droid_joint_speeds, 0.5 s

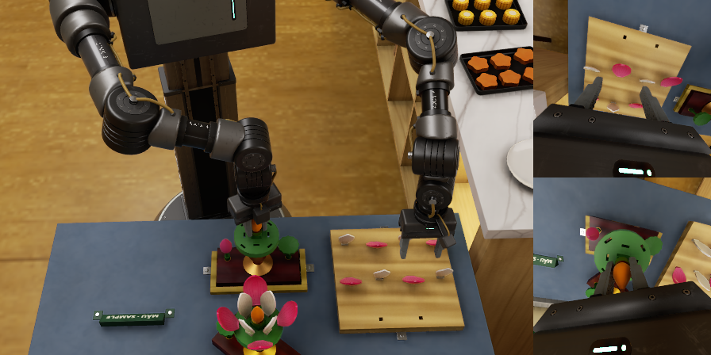R joints 86 -6 -107 75 -73 0 160, 502 28 160, 0 0 -100, -20 98 0, 26. L joints 87 31 -116 59 -58 9 -71, 653 370 144, 12 -3 -99, -23 -97 0, 67. Torso joints 868. Base. Camera 1326 -139 1382, -61 14 -78, 25 97 -2

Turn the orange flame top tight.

[0.01, 0.00, -0.03, 0.01, 0.03, 0.02, -0.21, 0.63, 0.00, 0.00, 0.00, 0.00, 0.00, 0.00, 0.00, 0.39, 0.000, 0.000, 0.000, 0.000]
